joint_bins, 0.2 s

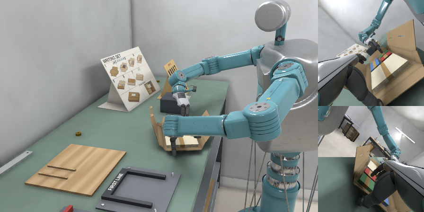R joints 83 17 -84 80 116 -53 -59, 466 72 28, -7 25 -97, -25 93 26, 50, tips 15 2 125, 15 91 126, 6 44 74. L joints 74 70 -80 91 144 -51 -84, 495 266 34, 11 -39 -91, -25 88 -41, 96, tips 15 37 106, 21 -130 107, 4 -131 108. Torso joints 255. Base. Camera 336 1349 583, 18 -92 -35, -98 -19 -1

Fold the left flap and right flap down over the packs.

131 124 129 128 127 128 134 132 128 128 128 128 128 128 128 128 128 132 126 128 132 123 130 137 255 128 128 128 128 128 128 128 128 128 128 128 128 128
